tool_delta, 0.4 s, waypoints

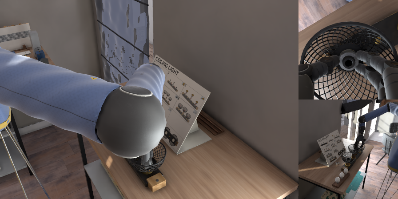R -24 796 789, 0 100 0, 0 0 100, 33, tips 0 -29 176, 15 25 177, -15 26 178. Base. Camera 877, -1 55 83, 100 2 0

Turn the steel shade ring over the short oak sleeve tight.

R502501501499500588485t500511497i500495498m500492498 B500500500
